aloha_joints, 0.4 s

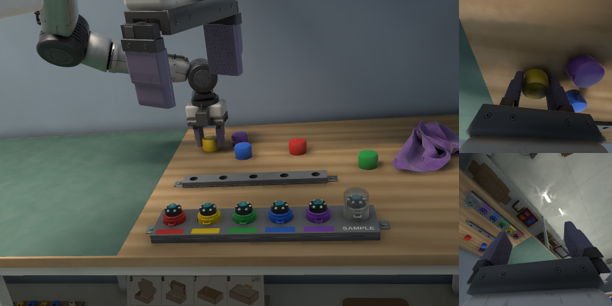R joints 79 11 -83 101 80 -97 89, 446 49 383, 0 0 -100, 0 -100 0, 94. L joints -48 17 45 94 45 -69 69, -9 586 28, 0 0 -100, 92 40 0, 43. Torso joints 551. Base. Camera 752 -289 500, -57 71 -41, 80 58 -11
[-0.836, 0.292, 0.781, 1.633, 0.785, -1.213, 1.208, 0.46, 1.375, 0.186, -1.440, 1.756, 1.398, -1.697, 1.546, 1.00, 0.551, 0.000, 0.000, 0.000]

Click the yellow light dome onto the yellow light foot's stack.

[-0.868, 0.243, 0.767, 1.901, 0.720, -1.356, 1.374, 0.37, 1.376, 0.186, -1.440, 1.755, 1.398, -1.697, 1.546, 1.00, 0.550, 0.000, 0.000, 0.000]
